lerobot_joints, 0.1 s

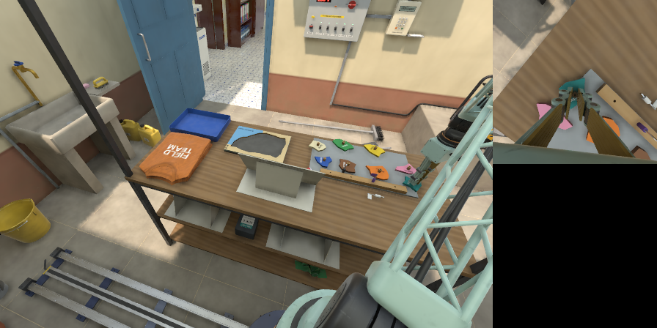R joints 62 58 85 0 37 -62, 447 -794 46, 0 0 -100, 0 100 0, 14. Torso joints 224. Base. Camera 57 186 826, 67 -21 -71, -30 -95 0
{"j1.pos": 62.3, "j2.pos": 57.9, "j3.pos": 84.6, "j4.pos": -0.2, "j5.pos": 37.4, "j6.pos": -62.2, "grip.pos": 8, "t1.pos": 224.1, "forward.pos": 0.0, "left.pos": 0.0, "turn_left.pos": 0.0}

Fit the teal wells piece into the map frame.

{"j1.pos": 62.0, "j2.pos": 56.3, "j3.pos": 85.1, "j4.pos": -0.2, "j5.pos": 38.5, "j6.pos": -61.9, "grip.pos": 0, "t1.pos": 224.1, "forward.pos": 0.0, "left.pos": 0.0, "turn_left.pos": 0.0}
